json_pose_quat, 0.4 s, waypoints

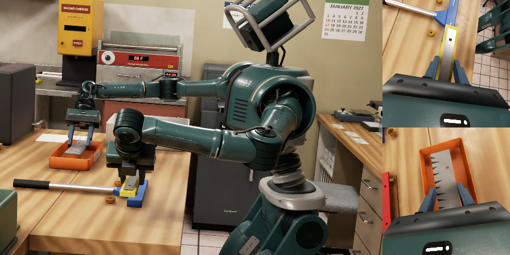R 601 -252 58, 11 62 -78, 98 -17 0, 51. L 458 353 108, -11 -64 -76, -99 17 1, 35. Base. Camera 565 1830 518, -16 -97 -18, -99 15 7
{"right": {"position": [0.601, -0.252, 0.058], "rotation": [0.217, -0.722, -0.605, -0.255], "gripper": 0.051}, "left": {"position": [0.458, 0.353, 0.108], "rotation": [0.269, 0.606, -0.715, 0.223], "gripper": 0.035}, "base": [0.000, 0.000, 0.000]}

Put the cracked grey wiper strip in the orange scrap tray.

{"right": {"position": [0.601, -0.252, 0.022], "rotation": [0.211, -0.727, -0.601, -0.255], "gripper": 0.062}, "left": {"position": [0.458, 0.354, 0.108], "rotation": [0.266, 0.609, -0.714, 0.222], "gripper": 0.025}}
